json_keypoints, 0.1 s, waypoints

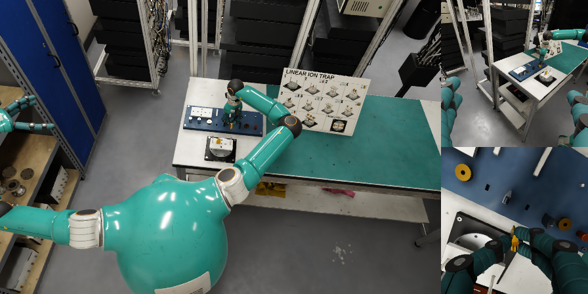R 456 -408 102, 0 0 -100, 10 -100 0, 2, tips 0 -11 145, 12 8 146, -12 10 147. L 419 318 450, 35 -87 -34, -92 -38 2, 126, tips 0 75 145, 12 -74 147, -12 -74 147. Base. Camera -393 -2 1272, 51 -22 -83, -32 -95 5
{"right": {"points": [456.1, -408.1, 221.9, 454.7, -397.0, 101.9, 457.0, -419.2, 101.9], "thumb": [0.0, -10.8, 145.4], "index": [11.5, 7.6, 146.5], "middle": [-11.5, 9.8, 146.7]}, "left": {"points": [376.4, 422.5, 490.6, 351.3, 290.0, 451.3, 486.3, 345.8, 448.3], "thumb": [0.0, 75.1, 145.4], "index": [11.5, -74.1, 146.5], "middle": [-11.5, -74.1, 146.5]}, "base": [0.0, 0.0, 0.000]}

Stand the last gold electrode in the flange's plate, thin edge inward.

{"right": {"points": [438.5, -395.8, 229.6, 435.0, -386.3, 109.6, 441.4, -405.3, 109.6], "thumb": [0.0, -1.5, 140.9], "index": [11.5, -0.2, 143.4], "middle": [-11.5, 1.2, 143.5]}, "left": {"points": [376.0, 422.3, 490.7, 351.5, 289.7, 451.2, 486.2, 346.2, 448.3]}, "base": [0.0, -0.2, 0.000]}
